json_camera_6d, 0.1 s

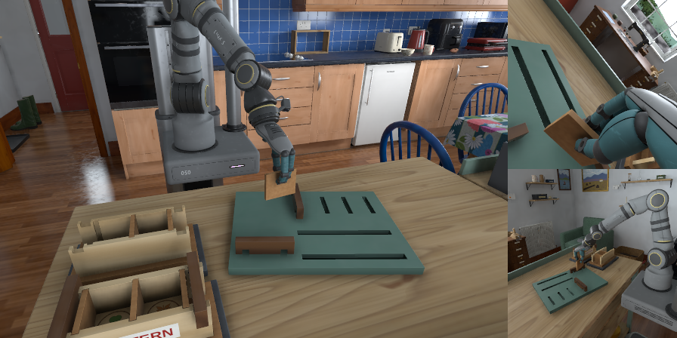R 57 17 646, 1 90 44, 42 39 -82, 3, tips 13 30 104, 18 45 105, 3 46 105. Base. Camera 444, 0 -89 -45
{"arm": {"position": [0.057, 0.017, 0.646], "rotation": [0.909, -0.195, 0.369, 0.417, 0.393, -0.819], "gripper": 0.003, "thumb": [0.013, 0.030, 0.104], "index": [0.018, 0.045, 0.105], "middle": [0.003, 0.046, 0.105]}, "base": [0.000, 0.000, 0.000]}

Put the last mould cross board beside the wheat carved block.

{"arm": {"position": [0.001, 0.020, 0.625], "rotation": [0.997, -0.036, 0.073, 0.082, 0.433, -0.898], "gripper": 0.000, "thumb": [0.014, 0.042, 0.100], "index": [0.017, 0.037, 0.102], "middle": [0.003, 0.042, 0.104]}, "base": [0.000, 0.000, 0.000]}
